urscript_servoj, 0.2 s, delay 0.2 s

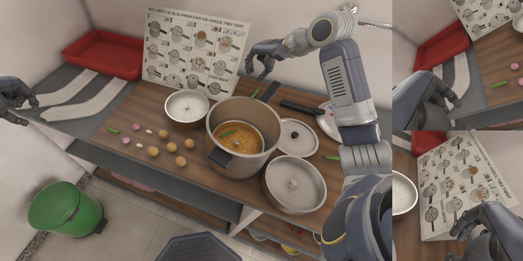R joints 50 61 -46 88 61 -83 -11, 576 -273 211, 11 6 -99, 89 45 12, 24, tips 15 27 125, 23 67 126, 6 66 125, -10 40 66, -21 39 60. L joints 67 64 -42 105 67 -102 1, 457 342 255, 0 0 -100, -97 26 0, 15, tips 15 -26 124, 15 -68 125, 7 -43 74, -10 -41 66, -22 -39 60. Torso joints 553. Base. Head -9 54. Camera 105 -11 604, 57 -9 -82, -15 -99 0
servoj([0.8743, 1.0652, -0.7970, 1.5358, 1.0639, -1.4566, -0.1973]) # right
rq_move(190) # right
set_thumb([0.015, 0.027, 0.125]) # right
set_index([0.023, 0.067, 0.126]) # right
set_middle([0.006, 0.066, 0.125]) # right
set_ring([-0.010, 0.040, 0.066]) # right
set_little([-0.021, 0.039, 0.060]) # right
servoj([1.1647, 1.1257, -0.7359, 1.8348, 1.1704, -1.7834, 0.0174]) # left
rq_move(216) # left
set_thumb([0.015, -0.026, 0.124]) # left
set_index([0.015, -0.068, 0.125]) # left
set_middle([0.007, -0.043, 0.074]) # left
set_ring([-0.010, -0.041, 0.066]) # left
set_little([-0.022, -0.039, 0.060]) # left
set_torso([0.553])
set_base([0.000, 0.000, 0.0000])
set_head([-0.1484, 0.9509])

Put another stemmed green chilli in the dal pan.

servoj([0.7589, 1.1914, -0.7860, 1.0132, 1.1882, -1.3560, -0.6078]) # right
rq_move(191) # right
set_ring([-0.010, 0.040, 0.065]) # right
set_index([0.015, -0.067, 0.125]) # left
set_ring([-0.010, -0.041, 0.065]) # left
set_little([-0.021, -0.040, 0.060]) # left
set_base([0.000, 0.000, 0.0001])
set_head([-0.1456, 0.9509])
